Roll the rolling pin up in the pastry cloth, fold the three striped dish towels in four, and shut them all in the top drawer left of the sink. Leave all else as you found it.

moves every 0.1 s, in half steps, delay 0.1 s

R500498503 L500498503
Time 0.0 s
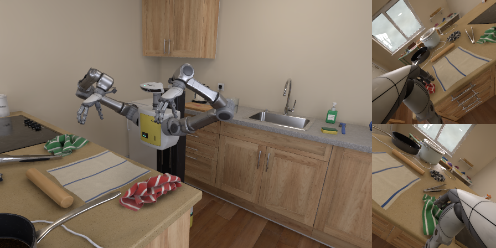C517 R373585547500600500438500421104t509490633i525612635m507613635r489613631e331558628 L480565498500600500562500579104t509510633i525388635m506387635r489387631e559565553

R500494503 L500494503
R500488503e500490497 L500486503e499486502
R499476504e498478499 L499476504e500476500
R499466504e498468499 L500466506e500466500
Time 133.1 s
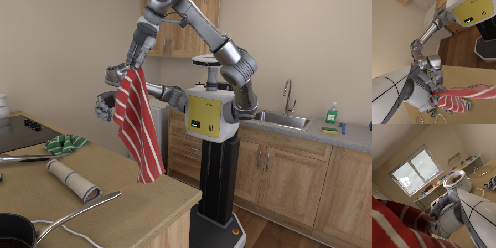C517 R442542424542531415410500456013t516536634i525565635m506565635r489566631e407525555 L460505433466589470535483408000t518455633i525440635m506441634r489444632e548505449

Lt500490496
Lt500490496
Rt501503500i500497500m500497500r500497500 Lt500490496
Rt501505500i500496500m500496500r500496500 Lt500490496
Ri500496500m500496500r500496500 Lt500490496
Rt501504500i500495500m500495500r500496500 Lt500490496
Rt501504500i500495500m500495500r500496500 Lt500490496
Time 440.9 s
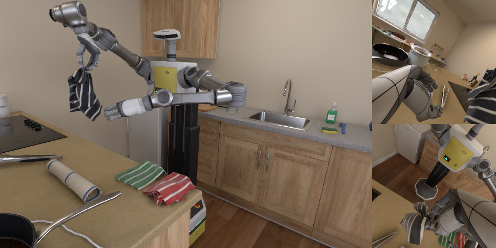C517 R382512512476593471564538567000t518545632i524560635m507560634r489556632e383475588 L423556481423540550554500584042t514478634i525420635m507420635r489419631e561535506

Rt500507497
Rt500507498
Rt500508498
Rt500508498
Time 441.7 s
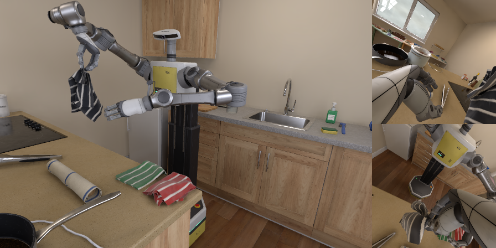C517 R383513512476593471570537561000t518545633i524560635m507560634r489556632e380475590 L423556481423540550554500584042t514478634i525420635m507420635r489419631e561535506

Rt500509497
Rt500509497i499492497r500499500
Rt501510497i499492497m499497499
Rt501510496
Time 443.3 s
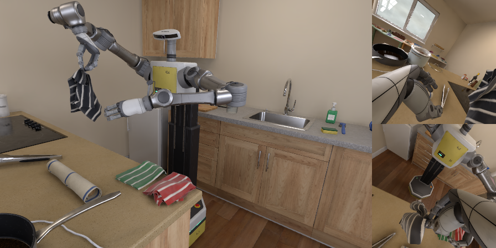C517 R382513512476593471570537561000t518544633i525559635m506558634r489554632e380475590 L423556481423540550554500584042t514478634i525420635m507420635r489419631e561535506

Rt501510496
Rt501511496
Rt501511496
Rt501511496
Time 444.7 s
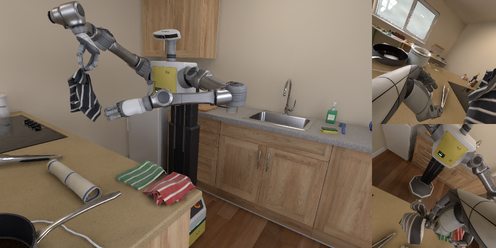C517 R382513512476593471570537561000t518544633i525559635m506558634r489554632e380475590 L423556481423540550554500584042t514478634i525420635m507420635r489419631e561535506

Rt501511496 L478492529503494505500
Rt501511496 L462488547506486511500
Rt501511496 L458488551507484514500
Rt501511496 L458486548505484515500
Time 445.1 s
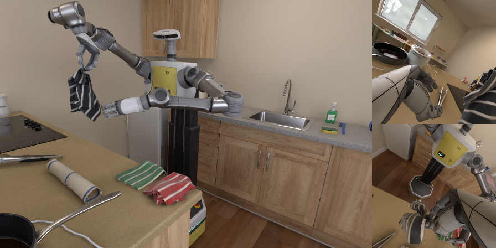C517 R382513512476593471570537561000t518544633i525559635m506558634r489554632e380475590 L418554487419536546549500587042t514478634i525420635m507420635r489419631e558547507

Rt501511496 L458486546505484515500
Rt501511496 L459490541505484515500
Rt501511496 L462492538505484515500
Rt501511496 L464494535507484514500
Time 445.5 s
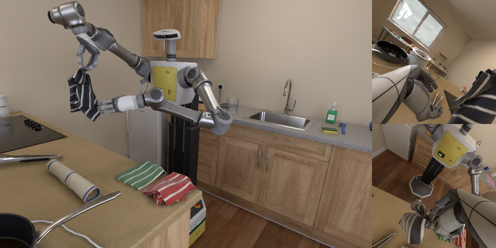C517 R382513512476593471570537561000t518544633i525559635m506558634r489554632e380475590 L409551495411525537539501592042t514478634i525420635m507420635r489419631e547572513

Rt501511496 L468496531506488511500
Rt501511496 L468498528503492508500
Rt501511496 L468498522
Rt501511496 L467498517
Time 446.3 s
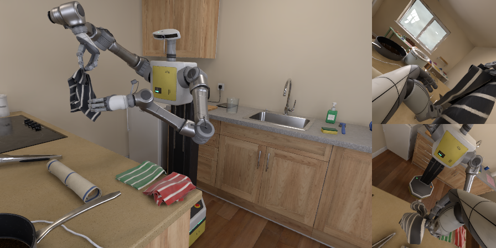C517 R382513512476593471570537561000t518544633i525559635m506558634r489554632e380475590 L396551502406517531531500595042t514478634i525420635m507420635r489419631e526589521

Rt501511496 L470498498
Rt501511496 L474498496
Rt501511496 L484498500
Rt501511496
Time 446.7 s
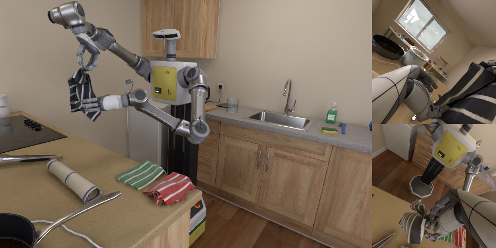C517 R382513512476593471570537561000t518544633i525559635m506558634r489554632e380475590 L390551501407517531531500595042t514478634i525420635m507420635r489419631e520589521

Rt501511496 L500498503
Rt501511496
Rt501511496
Rt501511496 Lt500498500i500502500m500502500r500502500
Rt501511496 L500498506t501495500i500505500m500505500r500506500
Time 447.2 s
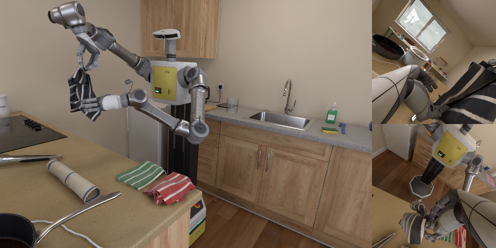C517 R382513512476593471570537561000t518544633i525559635m506558634r489554632e380475590 L389551501406517531531500595042t514478634i525420635m507420635r489419631e519589521

Rt501511496 Lt501492500i500508500m500508500r500509500
Rt501511496 L501498508t502490500i500510500m500510500r500510500
Rt501511496 L499498510t501491500m500510500r500505500
Rt501511496 L499500510t500498500i500505500m500505500r500505500
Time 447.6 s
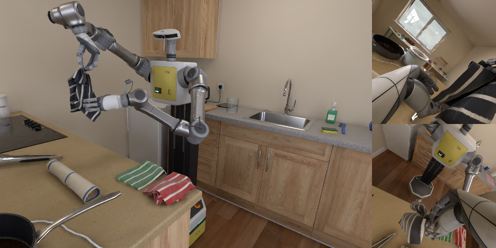C517 R382513512476593471570537561000t518544633i525559635m506558634r489554632e380475590 L389551502406517531531500595022t515469634i525430635m507430635r489430631e519589521

Rt501511496 L501500508t500498500i500504500m500503500r500504500
Rt501511496 L501498508t500498500
Rt501511496 L501496508
Rt501511496 L501498508i500502500m500501500r500503500
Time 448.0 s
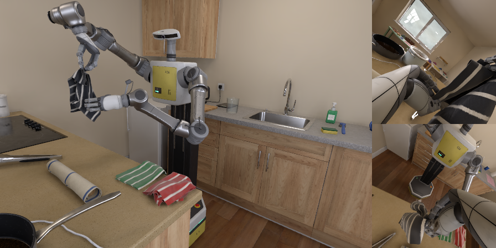C517 R382513512476593471570537561000t518544633i525559635m506558634r489554632e380475590 L390551503406517531531500595014t516465634i525435635m507435635r489434631e519590522

Rt501511496 L501498508t500494498i499505498m500503499r500506500
Rt501511496 L499498510t500501500i500501500m499500500r500499500
Rt501511496 Lt500501501i500498501m500499501
Rt501511496 L499500507
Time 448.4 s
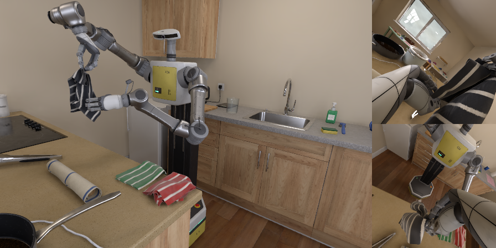C517 R382513512476593471570537561000t518544633i525559635m506558634r489554632e380475590 L390551504406517531531500595010t516463633i525437635m506436635r489436631e519590522

Rt501511496 Lm500499500
Rt501511496
Rt501511496
Rt501511496
Rt501511496 Lt500497500i500504500m500502500r500503500
Rt501511496 Lt501494500i500507500m500505500r500505500
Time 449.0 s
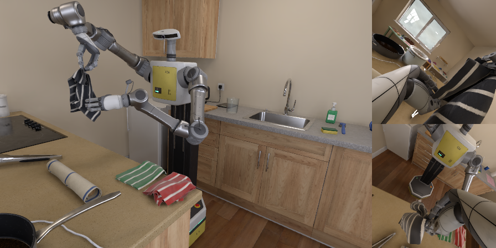C517 R382513512476593471570537561000t518544633i525559635m506558634r489554632e380475590 L390551505406517531531500595013t516464634i525435636m506434635r489434631e519591523

Rt501511496 Li500507499r500506500
Rt501511496 Lt501495500i500507499m500505500r500506500
Rt501511496 Lt501495500i500506499m500505500r500506500
Rt501511496 Li500505500m500505500r500506500
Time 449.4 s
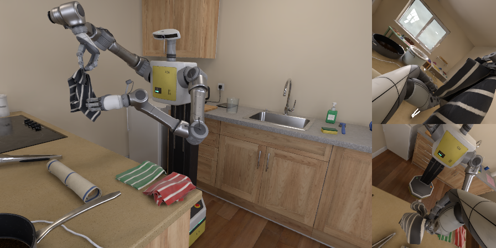C517 R382513512476593471570537561000t518544633i525559635m506558634r489554632e380475590 L390551505406517531531500595000t517458635i525444636m506440635r489442632e519591523

Rt501511496 Lt501494500i500505499m500505500r500506500
Rt501511496 Lt501493500m500505500
Rt501511496 Lt501493499i499503499m500501499
Rt501511496 L500498503t502488496i497507497m500504498
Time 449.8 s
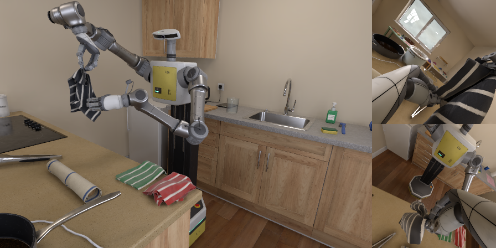C517 R382513512476593471570537561000t518544633i525559635m506558634r489554632e380475590 L390551505406517531531500595000t517458636i527445636m506444637r489448632e519591523

Rt501511496 Lt502482494i497511496m500506497
Rt501511496 Lt502480492i497512495m500507497
Rt501511496 Lt502480493
Rt501511496 Lt502480493
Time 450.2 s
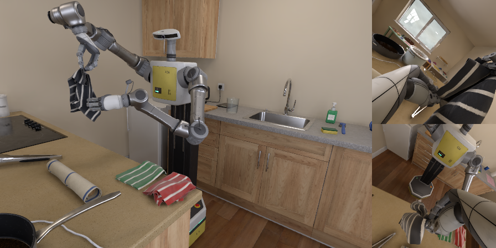C517 R382513512476593471570537561000t518544633i525559635m506558634r489554632e380475590 L390551505406517531531500595000t517456636i527446636m507445636r489448632e519590523

Rt501511496 Lt502481493i496511496
Rt501511496 Lt502481493
Rt501511496 Lt502481493
Rt501511496 Lt502480493
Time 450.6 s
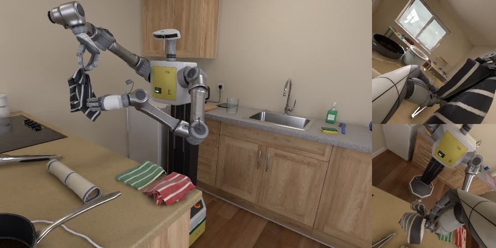C517 R382513512476593471570537561000t518544633i525559635m506558634r489554632e380475590 L390551505406517531531500595000t517457636i526446636m507445636r489448632e519590523

Rt501511496 L504492501500500497500t502480493
R499500507t501511496 L516476490499504486500t502480493
Rt501511496 L530458481500508476500t502480493e540398421
R499498507t501511496 L535450478499512470500t502480493
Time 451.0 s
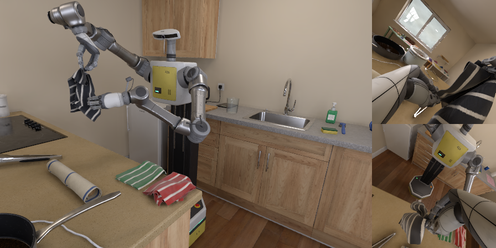C517 R382513512476593471570537561000t518544633i525559635m506558634r489554632e380475590 L392548503408524532533498594000t517457636i526446636m507445636r489448632e520586519

R499498507t501511496 L532448478498512469500t502480493
R496498507t501511496 L526446483498512469500t502480493
R494498510t501511496 L520446489498512469500t502480493
Rt501511496 L517446493498512469500t502480493
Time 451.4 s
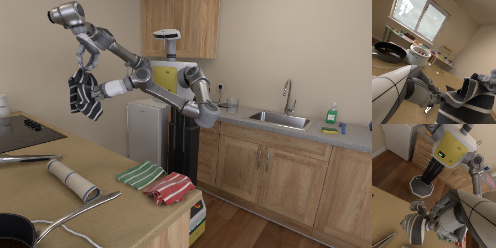C517 R382513512476593471570537561000t518544633i525559635m506558634r489554632e379474591 L398539498419542539540491591000t517457636i527446636m507445636r489448632e528560503

R496498510t501511496 L512444495499514470500t502480493
R496498510t501511496 L511444496499516470500t502480493
R496498510t501510496 L511444499498516472500t502480493
R495496512t501510496 L511444502498516472500t502480493
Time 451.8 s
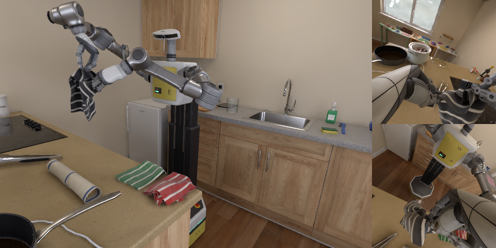C517 R381512513476593471570537561000t518544633i525559635m506558634r489554632e378474592 L402528497434559547546482587000t517456636i527446636m507445636r489448632e528537497

R497496513t501511496 L509444502499514470500t502480493
R497496513t501511496 L506440505499514470500t502480493
R495496512t501511496 L505442507498516472500t502480493
R494496513t501510496 L503442508498516472500t502480493
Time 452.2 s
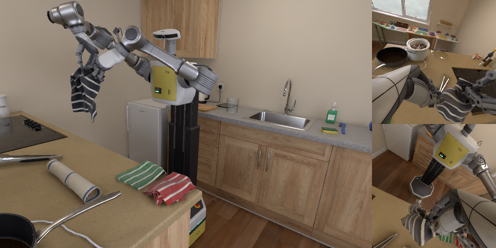C517 R380512515476593470570537561000t518544633i525559635m506558634r489554632e377473593 L405517497453571553551473582000t517456636i527446636m507445636r489448632e522520495

R497496513t501510496 L503446508498514475500t502480493
R498496511t501510496 L501466508499508483500t502480493
Rt501510497 L500486506t502480493
Rt501510497 Lt502480493
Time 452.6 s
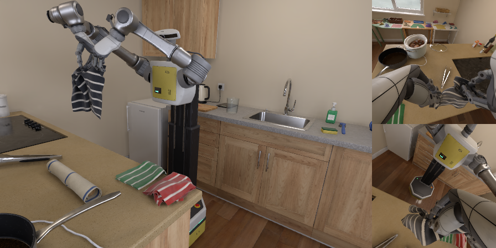C517 R379511516476593470570537561000t518544633i525559635m506558634r489554632e376472595 L406509498469577556553465578000t517456636i527446636m507445636r489448632e513508496

Rt501510496 Lt502480493
Rt501511496 Lt502480493
R499500504t501510496 Lt502480493
Rt501510496 Lt502480493
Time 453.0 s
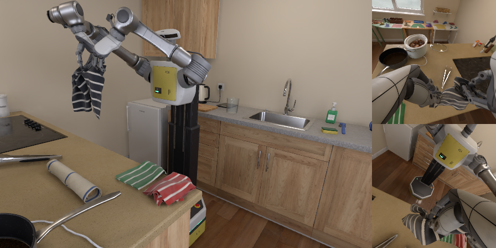C517 R379511516476593471570537561000t518545633i525559636m506558634r489554632e376472595 L406509498468577555552465578000t517456636i527446636m507445636r489448632e513507496

Rt501510496 L498498506t502480493
Rt501511496 Lt502480493
Rt501511496 Lt502480493
Rt501511496 Lt502480493
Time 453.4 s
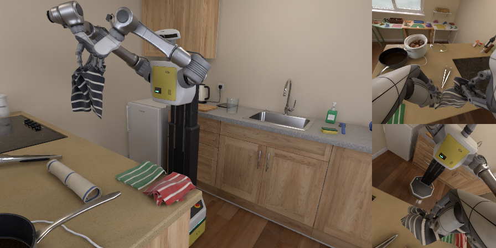C517 R379511516477593471570537561000t518545633i525559636m506558634r489554632e376472595 L405509498468577555552466578000t517456636i527446636m507445636r489448632e512507496

Rt501510496 Lt502480493
Rt501510496 Lt502480493
Rt501511496 Lt502480493
Rt501511497 Lt502480493
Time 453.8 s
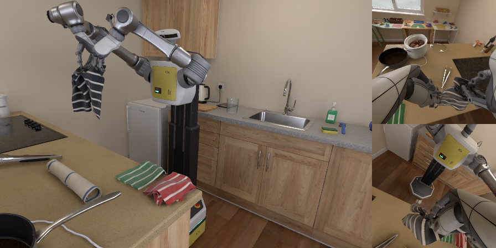C517 R379511516476593471570537561000t518545633i525559636m506558634r489554632e376472595 L406509498468577555552466578000t517456636i527446636m507445636r489448632e512507496

Rt501511497 Lt502480493
Rt501510496 Lt502480493
Rt501511496m500497499r500499500 Lt502480493
Rt501511496 Lt502480493
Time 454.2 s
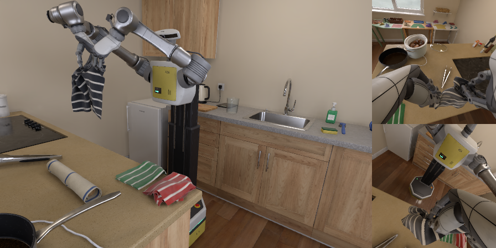C517 R379511516476593471570537561000t518545633i525559636m506558634r489554632e376472595 L406509498468577555552466578000t517456636i527446636m507445636r489448632e512507496

Rt501511496i498491497 Lt502480493
Rt501511496 Lt502480493
Rt501511496 Lt502480493
Rt501511496 Lt502480493
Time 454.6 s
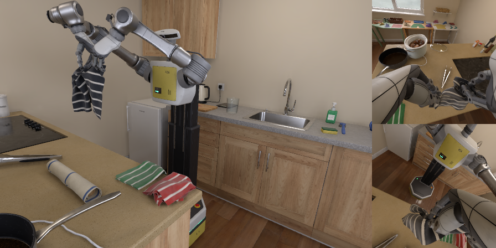C517 R379511516476593471570537561000t518545633i525559636m506558635r489553631e376472595 L406509498468577555552466578000t517456636i527446636m507445636r489448632e512507496

Rt501511496 Lt502480493
Rt501511496i498490496 Lt502480493
Rt501511496 Lt502480493
Rt501511496 Lt502480493
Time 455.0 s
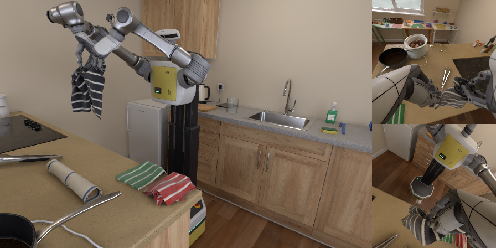C517 R379511516476593471570537561000t518545633i525559636m506558635r489553631e376472595 L406509498468577555552466578000t517456636i527446636m507445636r489448632e512507496

Rt501511496 Lt502480493
Rt501511496 Lt502480493
Rt501511496 Lt502480493
Rt501511496 Lt502480493
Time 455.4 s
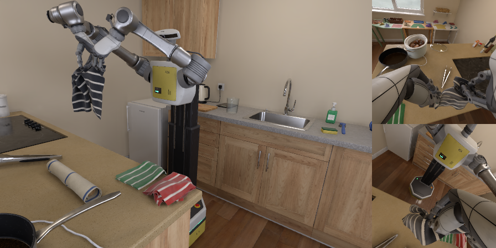C517 R379511516476593471570537561000t518545633i525559636m506558635r489553631e376472595 L406509498468577555552466578000t517456636i527446636m507445636r489448632e512507496

Rt501511496 Lt502480493
Rt501511496 Lt502480493
Rt501511496 Lt502480493
Rt501511496 Lt502480493
Rt501511496 Lt502480493
Rt501511496 Lt502480493
Rt501511496 Lt502480493
Rt500505498i499496498m500502500r500505501 Lt502480493
Rt498489500i500510500m501514501r500518501 Lt502480493
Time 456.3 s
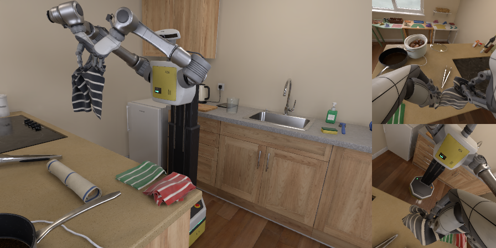C517 R379511516476593471570537561000t518545633i525559636m506558635r489553631e376472595 L406509498468577555552466578000t517456636i527446636m507445636r489448632e512507496

Rt496476501i500518500m500517500r500531502 Lt502480493
Rt496475501i500520500m500520500r500522500 Lt502480493
Ri500515500m500514500r500509498 Lt502480493
Rr500503498 Lt502480493
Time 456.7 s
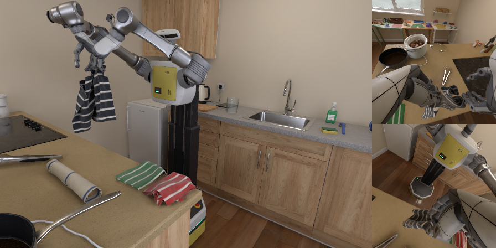C517 R379511516476593471570537561035t514525634i525576636m506575635r489580633e376472595 L406509498468577555552466578000t517456636i527446636m507445636r489448632e512507496

Lt502480493
Lt502480493
Lt502480493
Lt502480493
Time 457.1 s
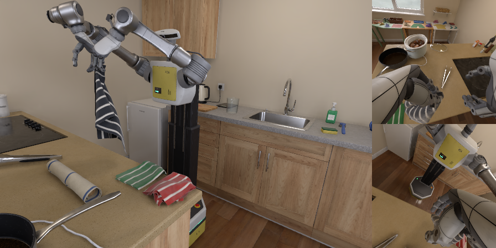C517 R379511516476593471570537561049t513519634i525583636m506583635r488583631e376472595 L406509498468577555552466578000t517456636i527446636m507445636r489448632e513507496

Lt502480493
Lt502480493
Lt502480493
Lt502480493
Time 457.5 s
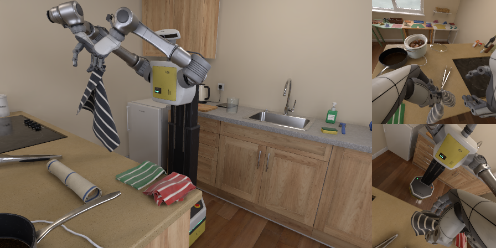C517 R379511516476593471570537561049t513519634i525583636m506583635r488583631e376472595 L406509498468577555552466578000t517456636i527446636m507445636r489448632e513507496

Lt502480493
Lt502480493
Lt502480493
Lt502480493
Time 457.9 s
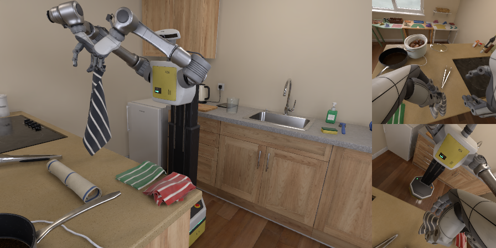C517 R379511516476593471570537561049t513519634i525583636m506583635r488583631e376472595 L406509498468577555552466578000t517456636i527446636m507445636r489448632e513507496

R494498510500496500500t500498500i500502500m500502500r500502500 Lt502480493
R470494529503484505500t499495500i500505500m500505500r500506500 L498492506498500493500t502480493
R447492546504474511500t499492500i500508500m500508500r500509500 L495486506499502486500t502480493
R443492551504468514500t498490500i500510500m500510500r500510500 L492484509499502483500t502480493
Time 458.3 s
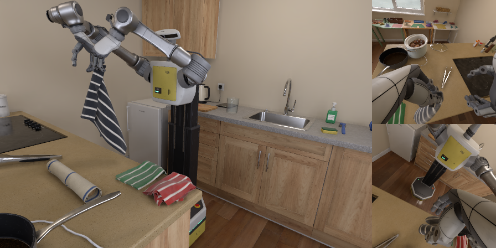C517 R377511518476593470566538565053t513517634i525585636m507586635r488586631e374471596 L406509498470578555552465578000t517456636i527446636m507445636r489448632e511506496

R451496545505466512500t498489500i500511500m500511500r500510500e492482522 L492486509496502483500t502480493
R467498532508468512500t498489500i500511500m500511500r500511500e502486510 L496488507496500486500t502481493
R478500523509468513500t498490500i500509500m500509500r500509500e506494500 L499488504498500490500t502481493
R481504518509468513500t499494500r500506500 L502490501498500493500t502480493
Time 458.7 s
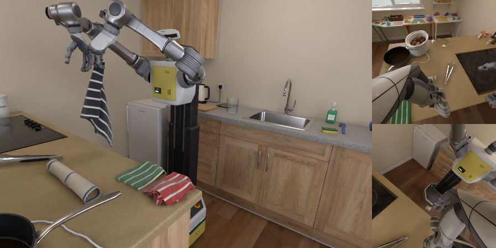C517 R366510526476591468545540580080t511503634i525599636m507599635r488599632e371466603 L404506499480582554548460578000t517456636i527446636m507445636r489448632e505501498

R483506517509468513500 L500490503498500493500t502480493
R481508518509468513500 L498490506498502490500t502481493
R480510520509468511500 L496490507498502490500t502481493
R481512518509468511500 L498490509497500492500t502480493
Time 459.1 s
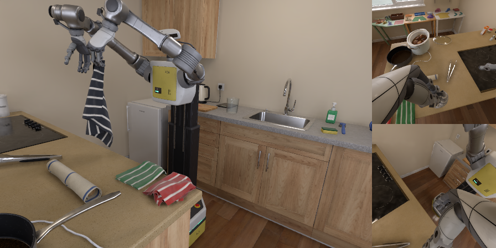C517 R362512529475591468520537591091t510497634i525604636m507604635r488605632e371464605 L405505499485583553546458578000t517456636i527446636m507445636r489448632e501497499

R484512515508468512500 L496492507498500493500t502480493
R487514512509468513500 L498492506499500492500t502481493
R488514511509468513500 L500492506499500492500t502480493e479482509
R489516509509468511500 L500492506497500492500t502480493e487478509
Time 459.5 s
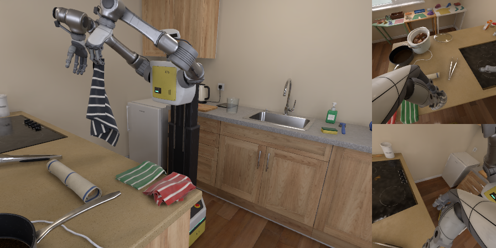C517 R358515532475591468494532595091t510497634i525604636m507604635r488605632e370462607 L404503500490585553544456579000t517456636i527446636m507445636r489448632e498495500

R491516511509468511500 L499492504497502492500t502480493e485476511
R492516509508468512500 L498494506499502492500t502480493e485478511
R493516508508468512500 L498494506499500492500t502481493
R495516506508468512500 L499494504497500492500t502481493e485478511
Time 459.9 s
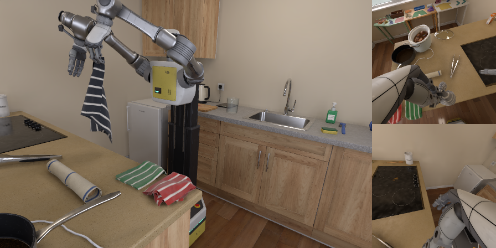C517 R356519533475591468468524592091t510497634i525604636m507604635r488605632e370461609 L404502500496586552541454579000t517456636i527446636m507445636r489448632e496489502

R496514505508468512500 L500494506497500492500t502480493
R499514504506468511500 L500494506498500493500t502480493e487480512
R500514503504466511500 L499496504498500493500t502481493e487480512
R499516502502466513500 L498496506498500493500t502481493e487480512
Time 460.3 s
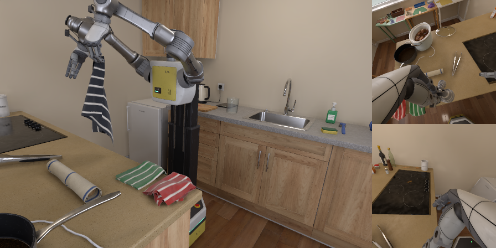C517 R355523534475591467445515582091t510497634i525604636m507604635r488605632e369459612 L404501500501586550539453579000t517456636i527446636m507445636r489448632e494485505

R499514502501466511500 L499496507498498493500t502480493e485482511
R497516500501466511500 L500496506500498494500t502480493
R497516500499466510500 L499496504500498494500t502481493e487484512
R497518500499466510500 L499496504497498495500t502481493e487480512
